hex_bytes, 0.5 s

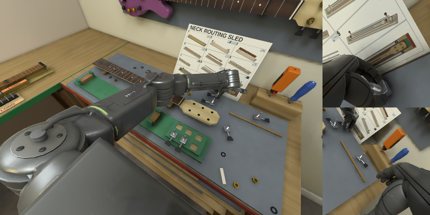R 488 357 115, 0 100 0, 18 0 98, 81, tips 13 -10 103, 18 89 104, 3 90 105, -11 90 102, -24 88 86. L 307 510 482, 0 100 0, -27 0 -96, 20, tips 13 -22 104, 20 -55 105, 5 -55 105, -8 -34 53, -18 -33 48. Base. Head 33 52. Camera 539, 0 79 61, 100 0 0

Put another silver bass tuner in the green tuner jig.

8008008008008008000008008008008008008008008008008008008008008008007FA81056E806815819EE88008008008008008008008008008028027D780A7F47DD800800800800800
